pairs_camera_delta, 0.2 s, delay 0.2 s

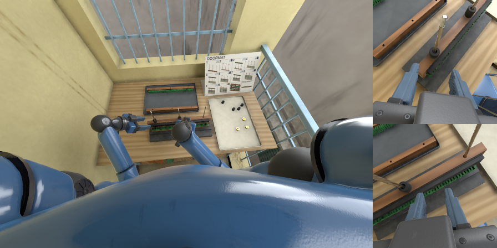R 10 -3 707, 14 -16 98, 97 21 -10, 35. L -234 -5 706, 53 -2 85, 59 72 -36, 54. Base. Camera 849, 0 -44 -90

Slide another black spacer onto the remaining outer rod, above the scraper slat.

R: position x=+102 y=-10 z=+12 rotation rx=-1.9 ry=+2.6 rz=+5.8 grip=+3 | L: position x=-8 y=+5 z=-3 rotation rx=-1.0 ry=+0.3 rz=+3.6 grip=+2 | base forward=+0 left=+0 turn_left=+0.0
